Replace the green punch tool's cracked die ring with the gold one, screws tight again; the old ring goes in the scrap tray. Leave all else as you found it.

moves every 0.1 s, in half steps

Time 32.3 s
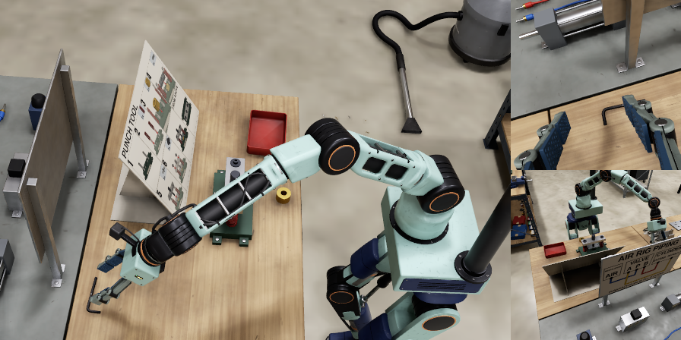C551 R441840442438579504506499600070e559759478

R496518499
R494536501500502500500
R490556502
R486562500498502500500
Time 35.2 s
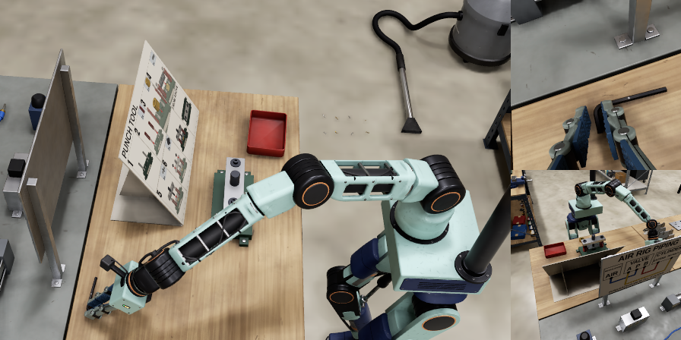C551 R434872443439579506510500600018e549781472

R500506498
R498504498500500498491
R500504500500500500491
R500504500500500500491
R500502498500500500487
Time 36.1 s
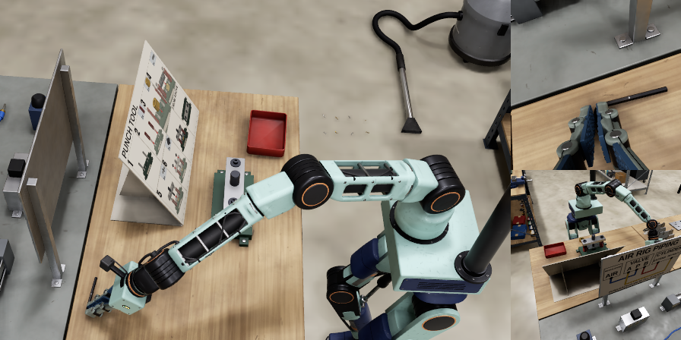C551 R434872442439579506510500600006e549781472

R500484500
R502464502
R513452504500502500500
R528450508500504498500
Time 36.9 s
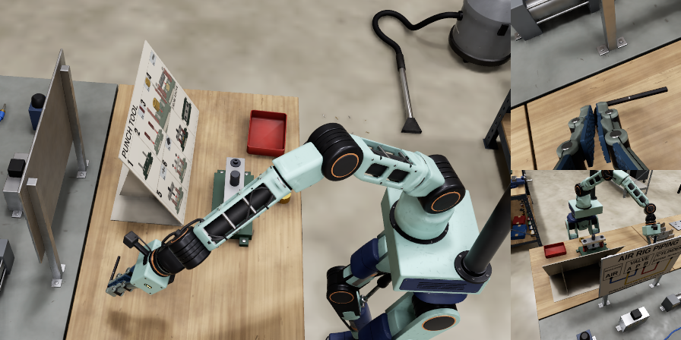C551 R450851446440579511518500598006e560758474

R595452513502518498500
R601468510502516498500
R604484505502516500500
R604494503502516500500
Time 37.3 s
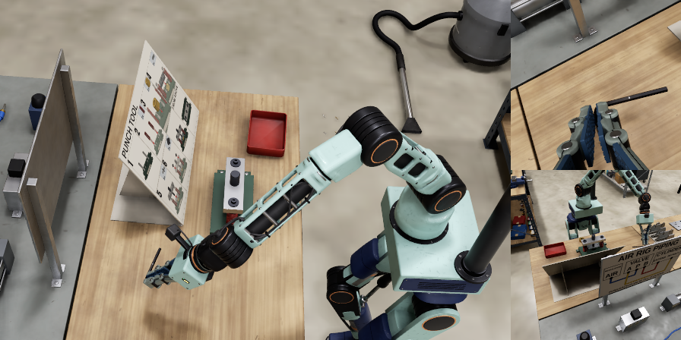C551 R472844448441579518529500596006e576743472

R593498501502514498500
R579500501502510498500
R559502500500506498500
R540502499500504500500
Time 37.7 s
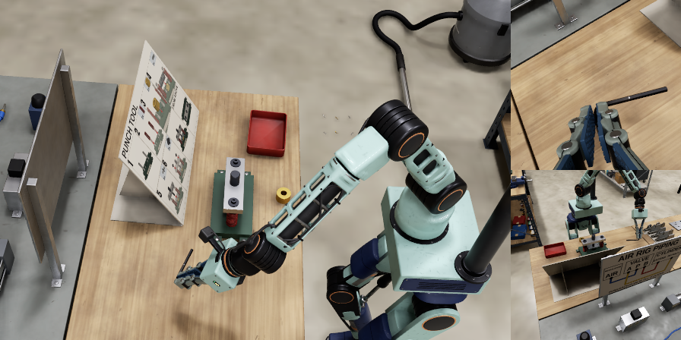C551 R487844448442579521535500594006e586736470

R520500499
hold
hold
hold
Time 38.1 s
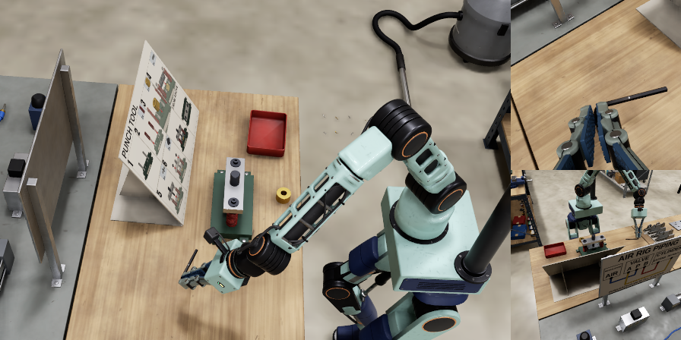C551 R489844447443579522536500593006e587735470

B499499500
B493496500
B482490500
R502498502500500500500 B469484500
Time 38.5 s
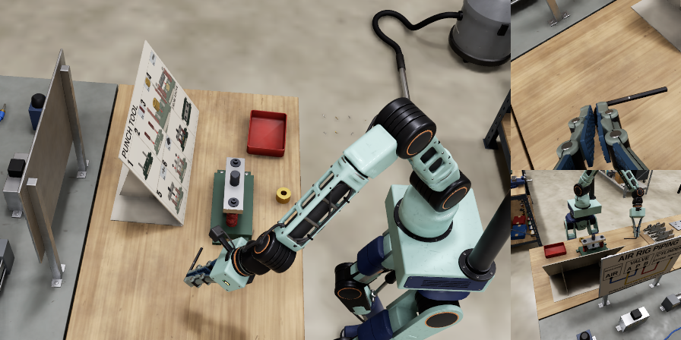C551 R493845450443579522536499593006e591735472

B458478500
B451474500
B448471501
B448472501
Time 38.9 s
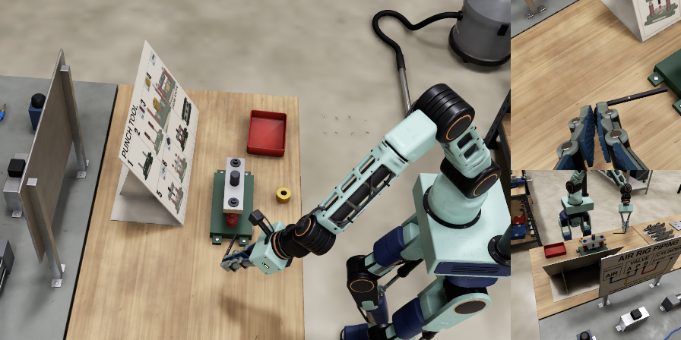C551 R512844460443579522536500593006e611735483

B450473500
B456477500
B467482500
B478488500
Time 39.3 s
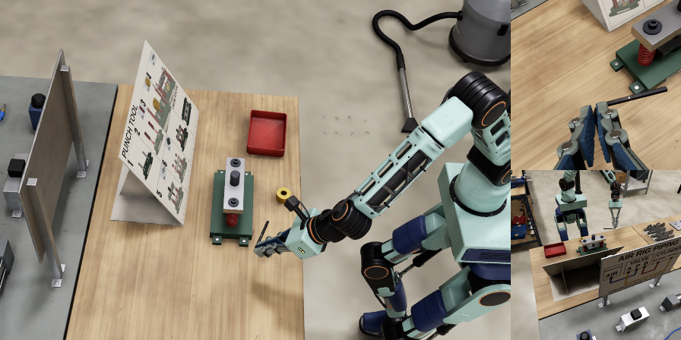C551 R533844471442579522535500594006e630735493

B491495500
hold
hold
hold
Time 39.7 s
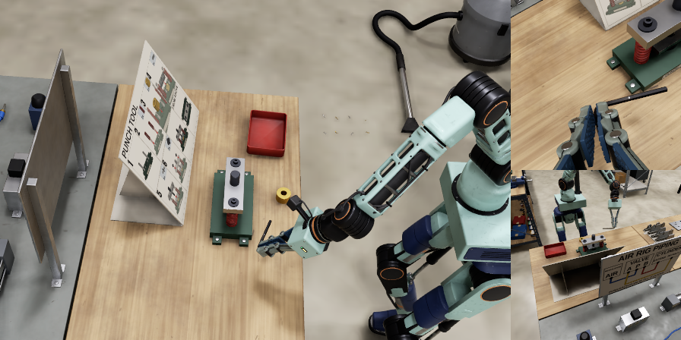C551 R533845471443579522536500593006e632735494

hold
hold
hold
R500518500
R500540500
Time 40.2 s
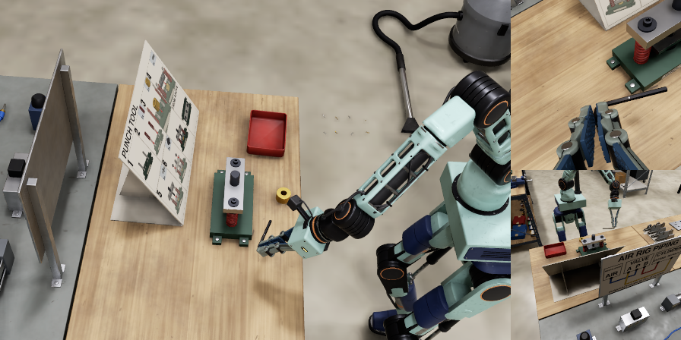C551 R534846471443579522536500593006e632736493

R498560500
R498566500500500502500
R500564502
R500556502
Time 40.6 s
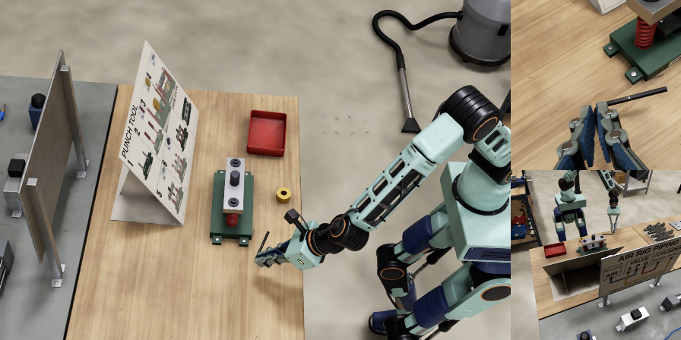C551 R533859471442579522536500593006e627741487

R500542502
R500530500
R500514500
hold
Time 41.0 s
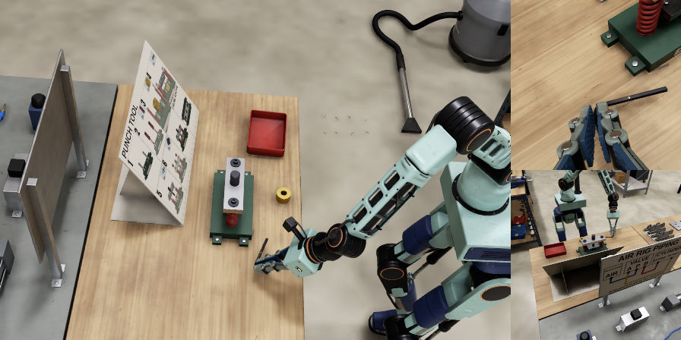C551 R533866472442579522536500593006e625745484

hold
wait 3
R498500498
hold
hold
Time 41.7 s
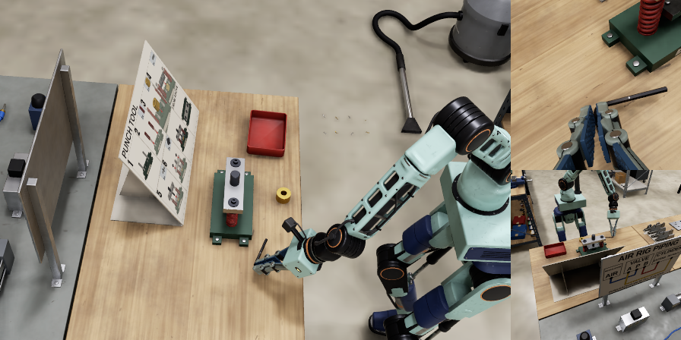C551 R533866471442579522536500593006e625745484

hold
R502512502
R502524502498498500500
R502526500
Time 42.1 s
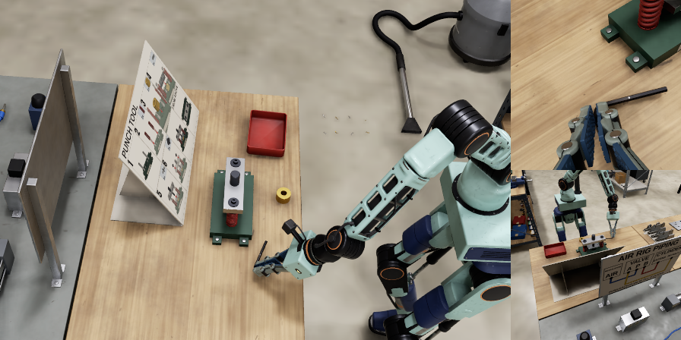C551 R533870472442579521535501594006e624746483

R502520500498500500500
R500516500
R500512500
hold
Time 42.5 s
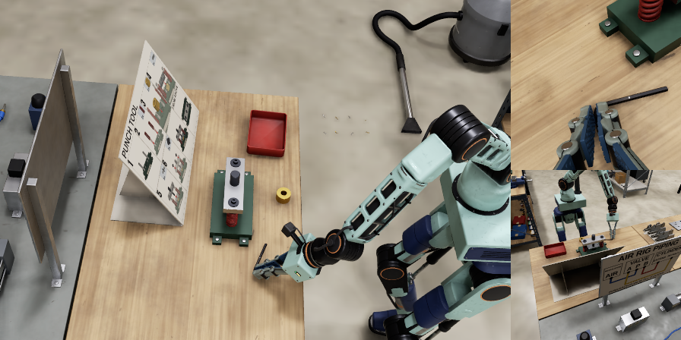C551 R533872472442579521535501594006e623748481

hold
R500502500500500498520
hold
hold
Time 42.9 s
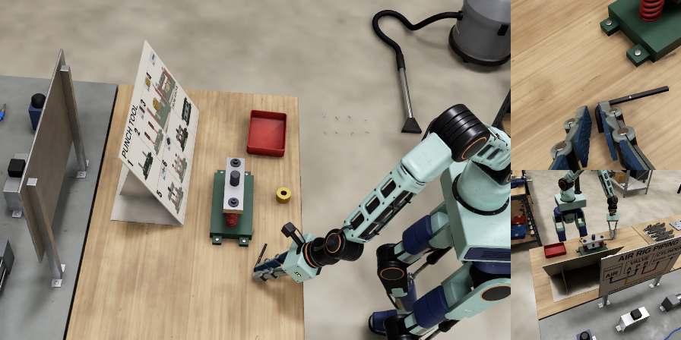C551 R534872471442579520535501594022e623748482

R500504502500500500500
hold
hold
R506482499
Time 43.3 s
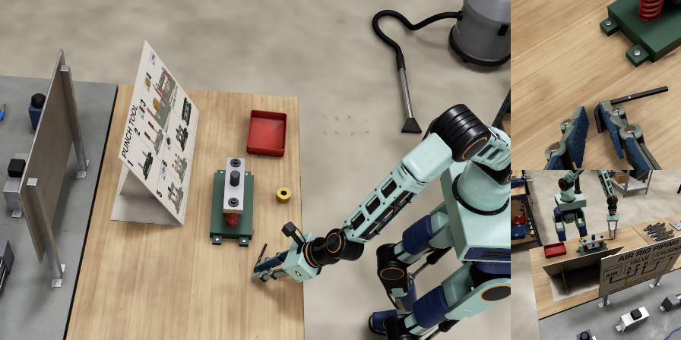C551 R534872471442579520535501594025e623748482

R512458498498502498508
R517438505494508499500
R517440516485518496500
R511458518472534492500
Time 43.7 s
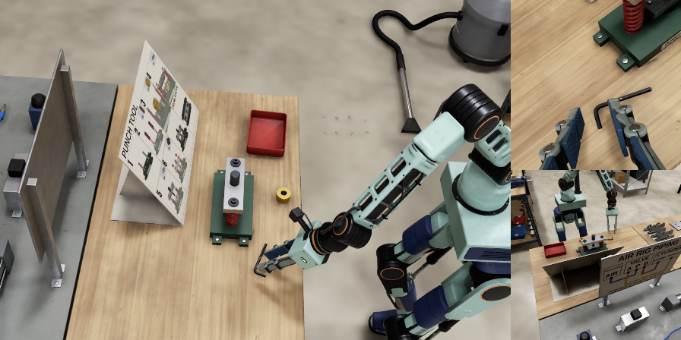C551 R537860473446582519544509589034e628740489

R506480521462548490500
R502492522460556490500
R501496520460560492500
R501496520462560492500
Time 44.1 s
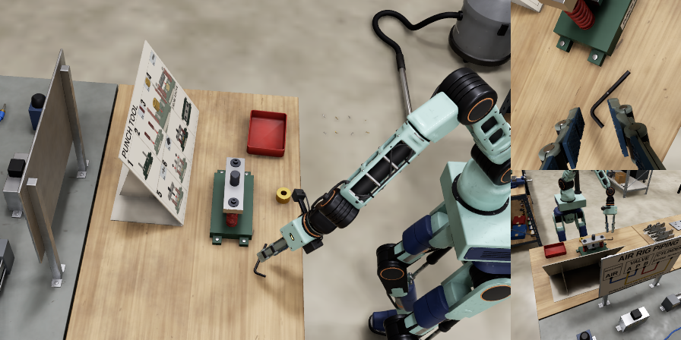C551 R538858478458590514577528557034e627737498

R501498518464560492500
R501498518464560492500
R503498518466562491500
R503498518468562491500
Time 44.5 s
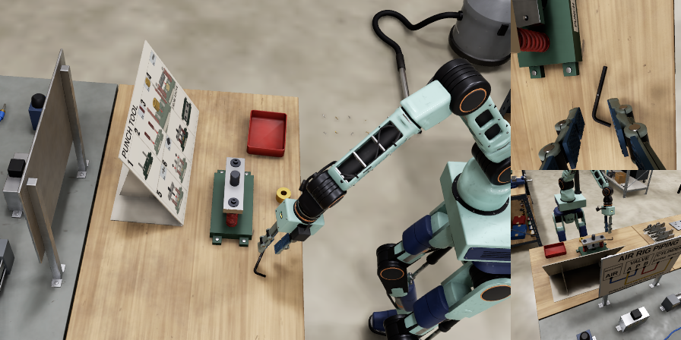C551 R538857482468595507595531508034e625737504

R500498514468562493500
R500498514468562491500
R501496516470564491500
R501498516470564489500
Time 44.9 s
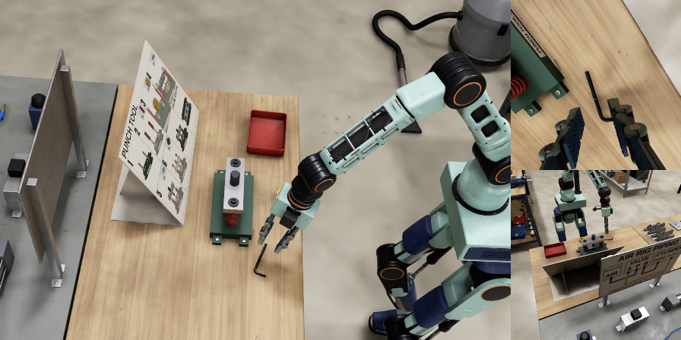C551 R538857485475597498587522457034e623737509

R500498514470564489500
R500498514471562486500
R500496514471562486500
R500498514469562485500
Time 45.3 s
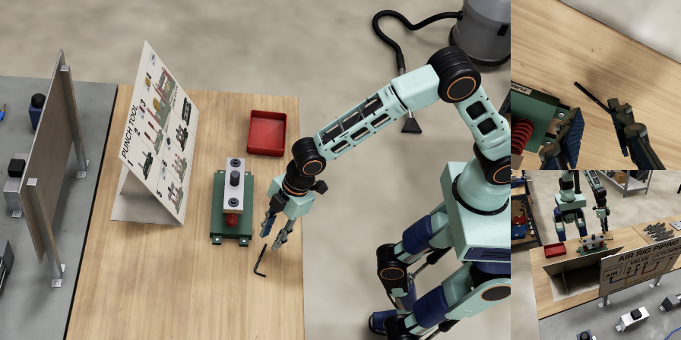C551 R538856488481597487558500418034e622737513

R500498514469562485500
R500498514471562482500
R502498514470560481500
R500498514468560479500
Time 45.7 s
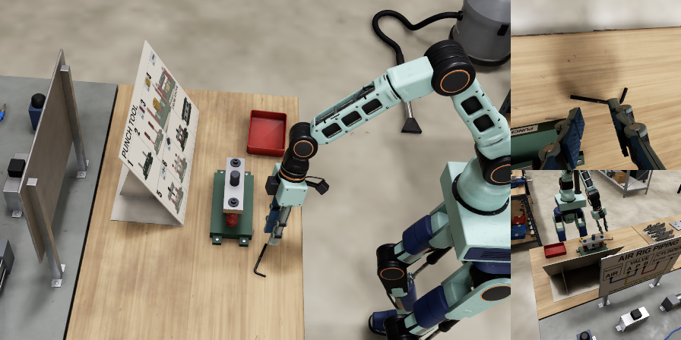C551 R539856491484595473513475404034e621738519

R500498514468560479500
R498498512468558477500
R500498512468556475500
R498498514467556473500
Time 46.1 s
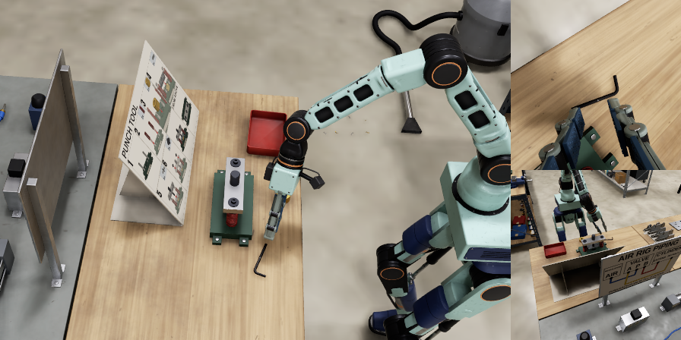C551 R539855494485589457466455418034e619739526

R501500516467556473500
R499500516467556471500
R498502514465554469500
R496506513464552467500
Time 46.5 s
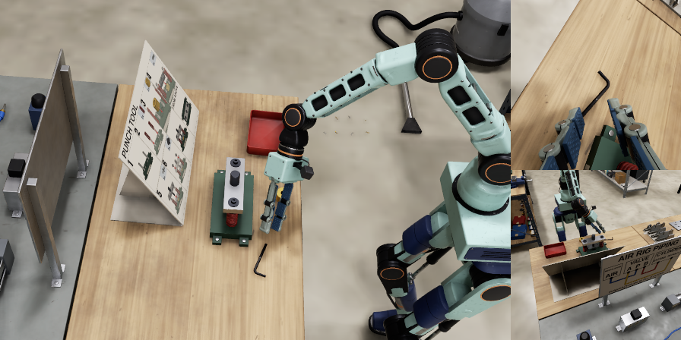C551 R539856497483579442427450454034e618742533

R498508511466550467500
R497512505466552465500
R496516499466550463500
R497518494465548461500
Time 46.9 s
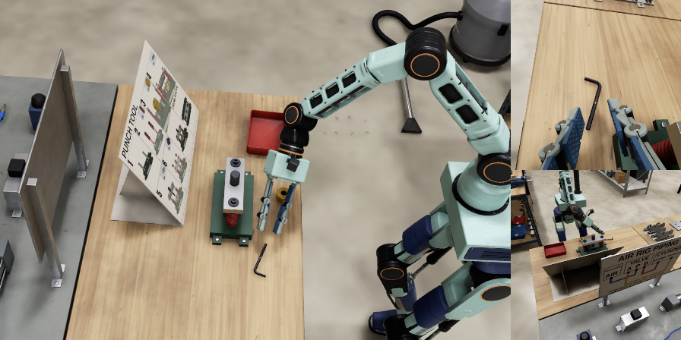C551 R538859498478568430406467498034e614746539

R497518492468546463500
R497516492472540466500
R497516492477534469500
R497514494482526477500
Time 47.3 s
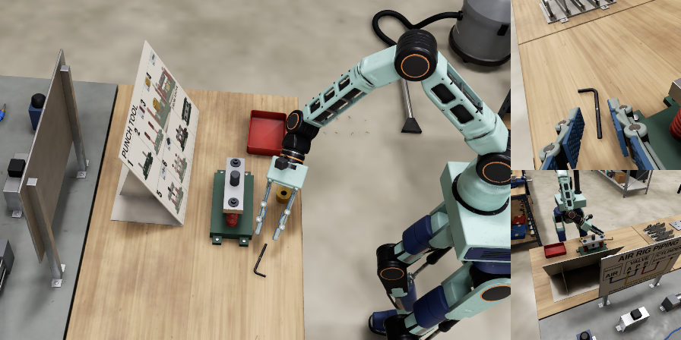C551 R537862496473559424405494530034e611751543

R499510496488518486500
R500504498495510493500
hold
hold
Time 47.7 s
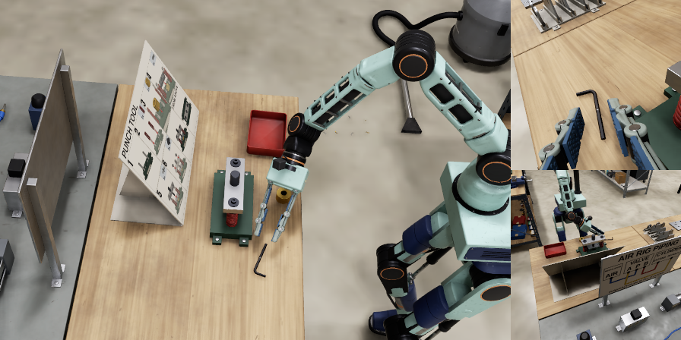C551 R537863496470558424407500536034e610752544

hold
R499518492500498500484e487514494
R497538484e477526496
R495542483e478528500
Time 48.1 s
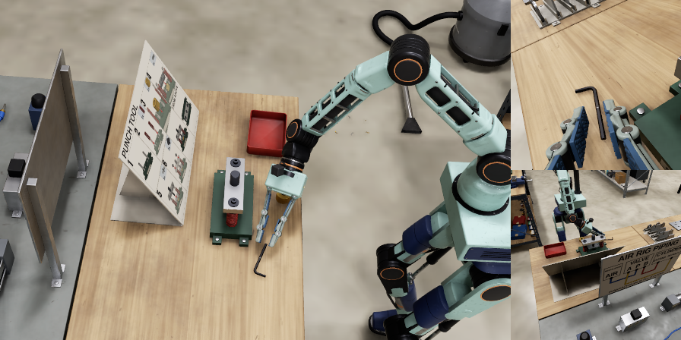C551 R537868493471558424406500535019e608755543

R496532487e482522501
R496524488e486518500
R496520490e490516500
R499512494e494510499
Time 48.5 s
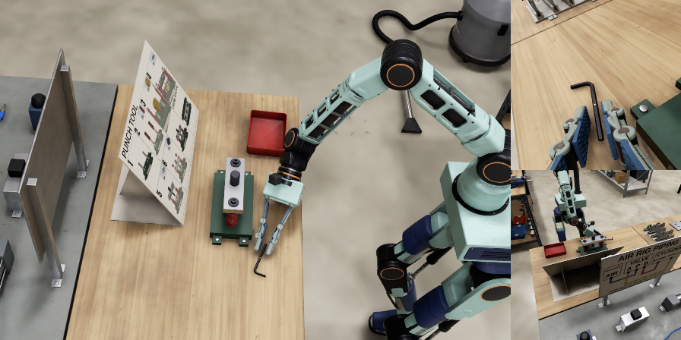C551 R536873491471557423406500535018e605759543

R500504498e498504498
Re498502500
hold
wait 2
R500502498500500500491
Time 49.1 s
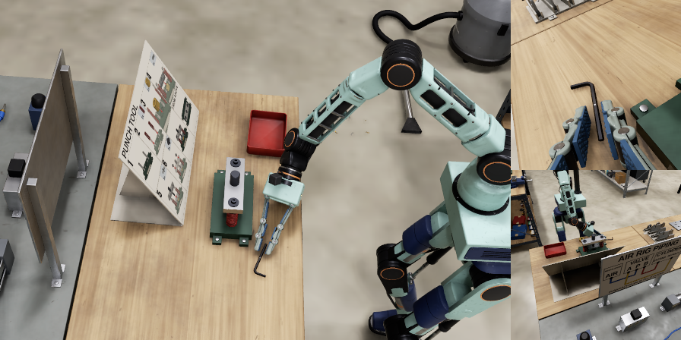C551 R536873491471557423406500535018e604759543

R500502498500500500491
R500502498500500500491
R500502500500500500489
hold
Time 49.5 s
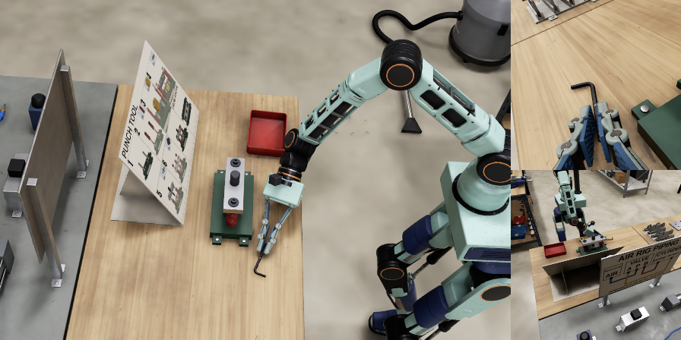C551 R536873491471557423406500535006e604759543

hold
hold
hold
R500484500
R500466502502500500500
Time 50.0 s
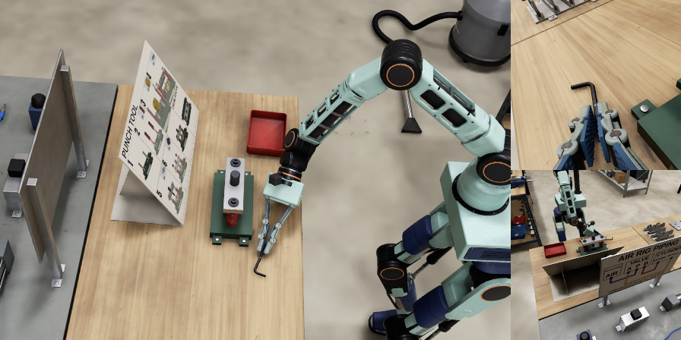C551 R536872491471557423406500535006e605758543

R504454512508496499500
R508454523518492499500
R511448541535488500500
R515440554549484504500
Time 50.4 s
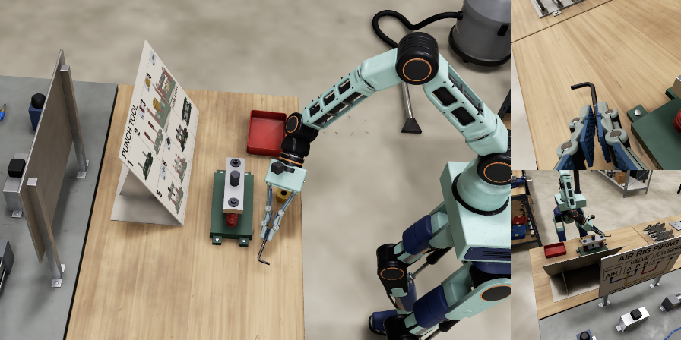C551 R537862497475568431405495530006e612747537

R515436564561488512500
R513434569562494522500
R513436565560500533500
R512442559555508540500
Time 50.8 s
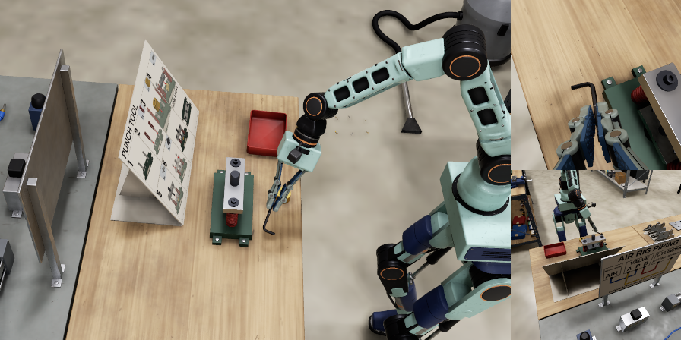C551 R540848511465587465406470518006e632731525

R509446555550514545500
R509448553544518547500
R507456545537518543500
R509464545532518537500
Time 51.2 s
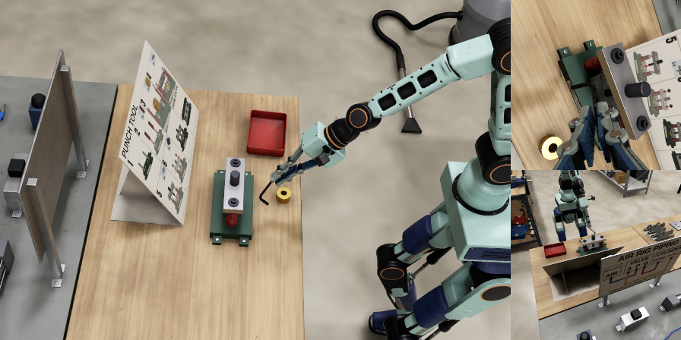C551 R542836521435576499424436512006e652722522

R507466543528518536500
R506454548527522542500
R503448554530530548500
R484464553530536548500
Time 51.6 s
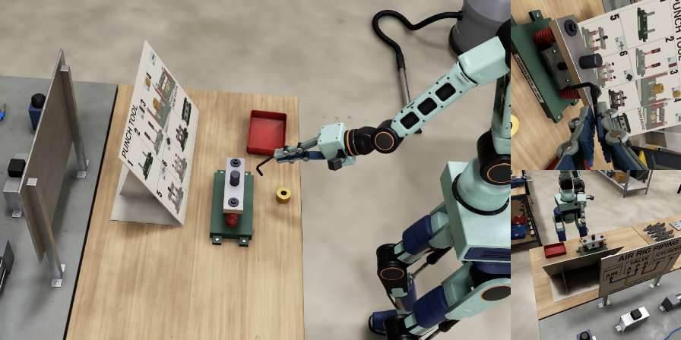C551 R544826532417550525450414506006e655721522

R464492540527538542500
R452522518522536533500e352564486
R457540495516530522500e358576477
R468540489510522514500
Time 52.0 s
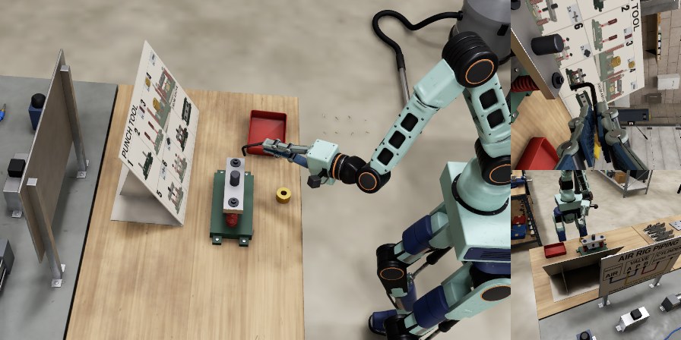C551 R535829536418524552473404501006e627733518

R478530489506514509500
R491516495503508504500
hold
hold
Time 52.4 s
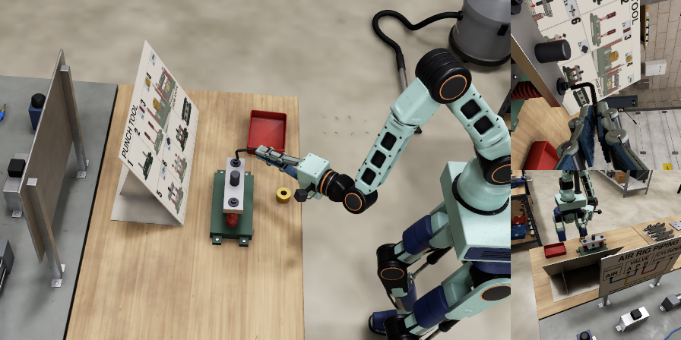C551 R532833534421518559477403500006e618740515

hold
R496506499
R494510499
R496510499
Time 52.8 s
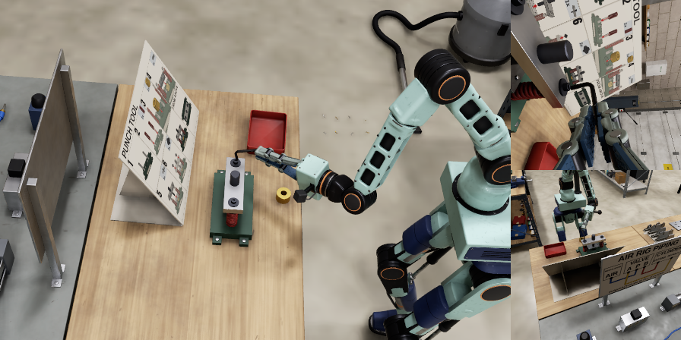C551 R532834534421519559477403500006e617741515

R500508500
R498506502
R496506503
R496504501
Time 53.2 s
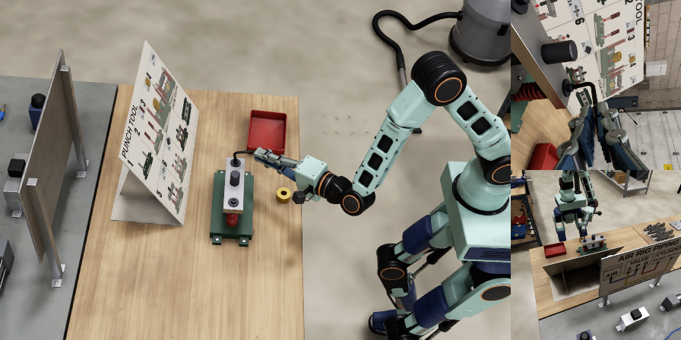C551 R531835535421518559477403500006e616742515

R498506498499500504500
R500512500500500512500
R502516502501500518500
R504518499499500520500
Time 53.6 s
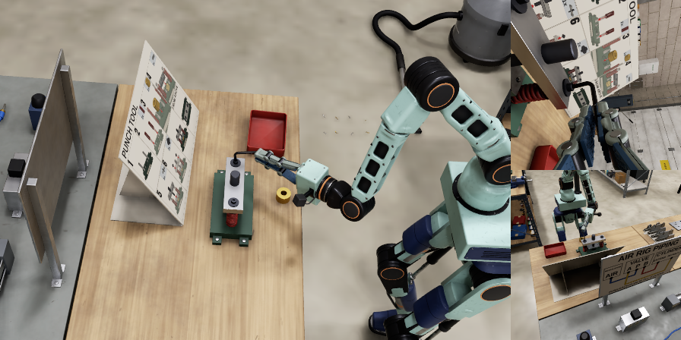C551 R532837535420512559485401500006e612746514

R504516499499498518500
R502512500500498514500
R502510500500498510500
hold
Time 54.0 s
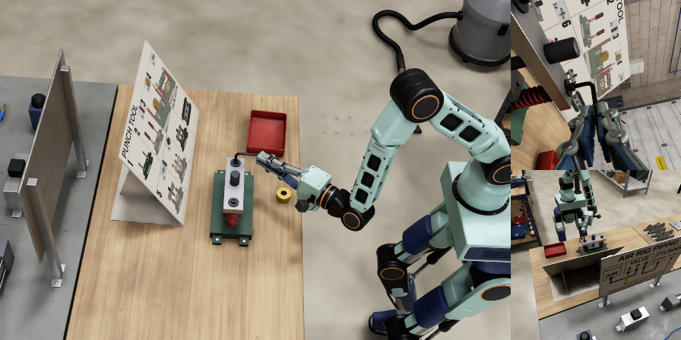C551 R533839534419503559497400500006e606753512

R498504500500500502500
hold
hold
R498500500500498500510
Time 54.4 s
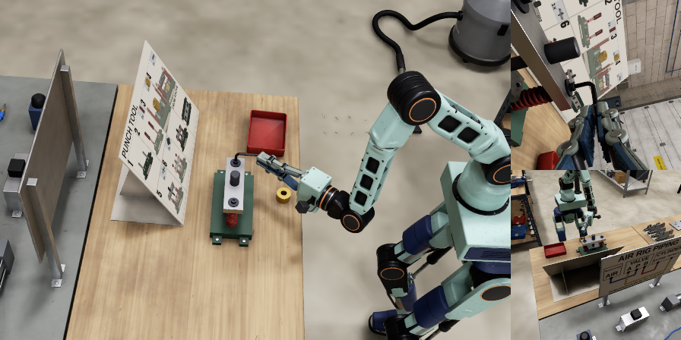C551 R533840534419501559498400500006e605754511

hold
hold
hold
hold
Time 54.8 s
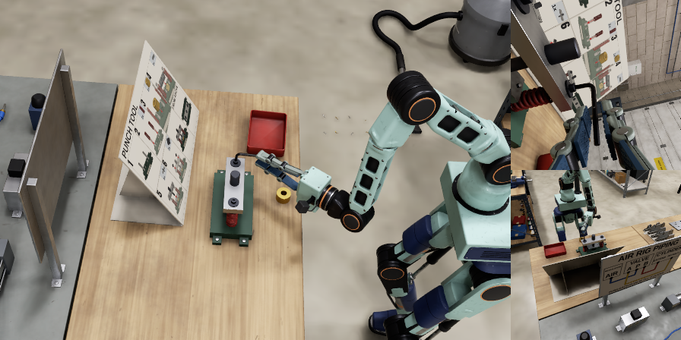C551 R533840534419501558498400500016e605754512

R511500504
R521500507
R517500505
hold
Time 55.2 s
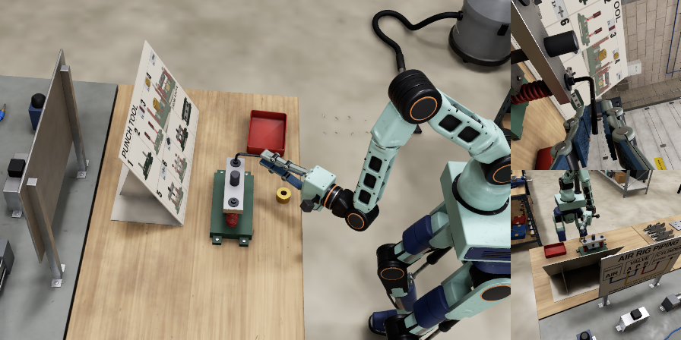C551 R536840535419502558498400500016e606753512

R500500500500502500500
hold
hold
R500500500500500500484
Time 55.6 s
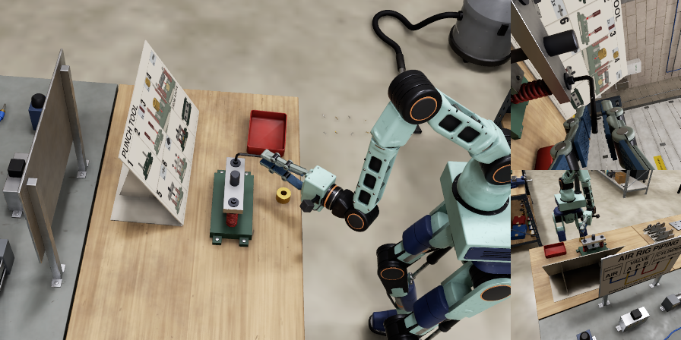C551 R536840535419501559498400500016e606753512

hold
hold
hold
R500500502500498500500
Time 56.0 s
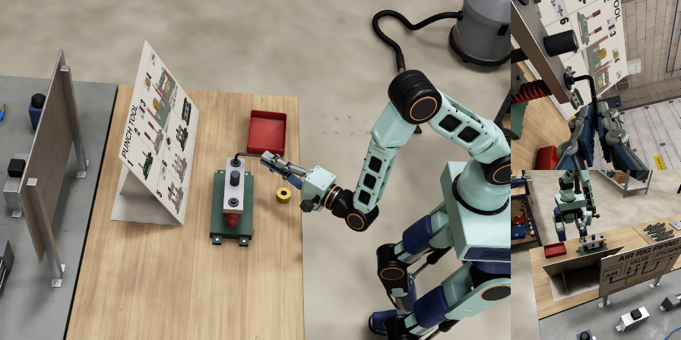C551 R536840535419501559498400500006e606753512

R501500508500490500500
R501500516500480500500
R501500520500476498500
R499500520500476498500
